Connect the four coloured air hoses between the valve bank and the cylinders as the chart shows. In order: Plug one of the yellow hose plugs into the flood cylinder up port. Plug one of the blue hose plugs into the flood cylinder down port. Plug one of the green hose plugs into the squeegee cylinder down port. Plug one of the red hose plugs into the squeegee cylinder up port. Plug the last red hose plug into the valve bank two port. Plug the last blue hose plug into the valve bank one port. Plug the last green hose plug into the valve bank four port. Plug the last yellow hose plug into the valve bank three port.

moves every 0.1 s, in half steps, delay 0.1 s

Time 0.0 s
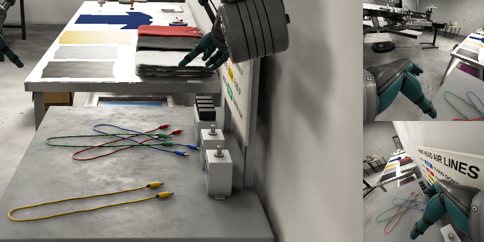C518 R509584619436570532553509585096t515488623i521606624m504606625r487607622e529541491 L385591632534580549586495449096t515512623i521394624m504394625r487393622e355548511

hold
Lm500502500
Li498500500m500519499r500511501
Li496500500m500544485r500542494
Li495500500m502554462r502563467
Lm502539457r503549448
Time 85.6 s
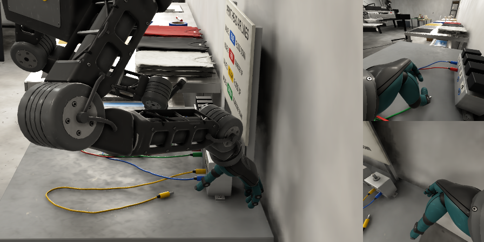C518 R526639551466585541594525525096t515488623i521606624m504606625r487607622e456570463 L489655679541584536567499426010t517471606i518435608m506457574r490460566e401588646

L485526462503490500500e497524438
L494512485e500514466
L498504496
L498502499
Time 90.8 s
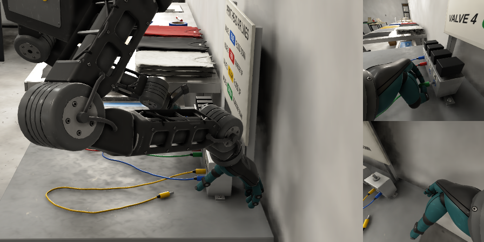C518 R526639551466585541594525525096t515488623i521606624m504606625r487607622e456570463 L506658692548587507514500401001t518466606i519444608m506455563r490457555e403581659

L510500500
hold
Lt502490495i502510494
L503498503t502488494i502512493
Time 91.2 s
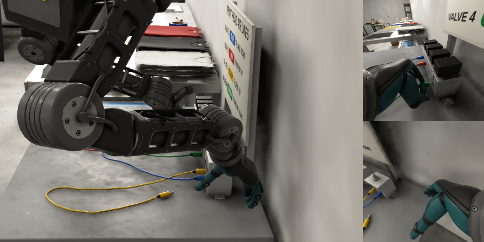C518 R526639551466585541594525525096t515488623i521606624m504606625r487607622e456570463 L507658691547588508515501401001t517466606i520444608m506455563r490457555e405582659

Lt502486492i502513491
Lt502484491i501515490
Lt503483490i504516489
hold
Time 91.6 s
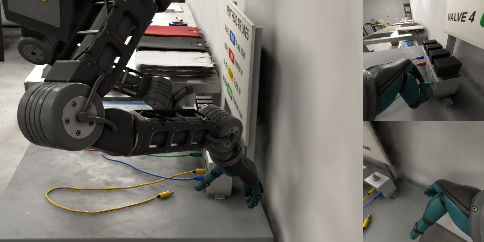C518 R526639551466585541594525525096t515488623i521606624m504606625r487607622e456570463 L507658691547588508515501401001t517466606i519444608m506455563r490457555e405582659

L505498504t503480488i504518487
L507496504499500502500
L513496503500500503500t503480487i504519486
L516494503500500503500
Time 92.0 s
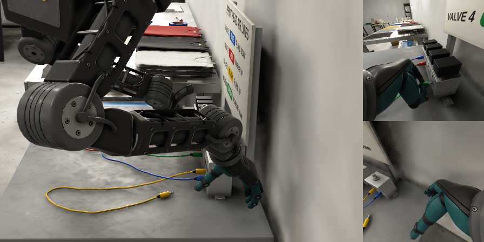C518 R525639551466585541593525525096t515488623i521606624m504606625r487607622e456570463 L507658691546589508515501401001t516465606i519444608m506455563r490457555e405582659

L519494502500500503500
L519494502500500503500
L520494501
L526494500499500502500e522500505
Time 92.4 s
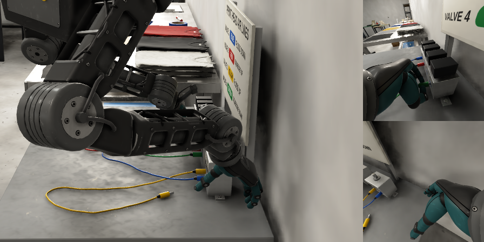C518 R525639551466585541593525525096t515488623i521606624m504606625r487607622e456570463 L509658691543590508515501401000t515465606i519443608m506455563r490457555e408583659

L533492501
L540490502
L540490502
L536490501
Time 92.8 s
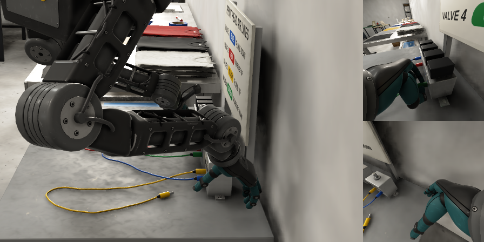C518 R525640551466585541593525525096t515488623i521606624m504606625r487607622e456570463 L511658691542590508516501401000t512464605i519443608m506455563r490457555e411583659

hold
hold
L513494500
L497496500
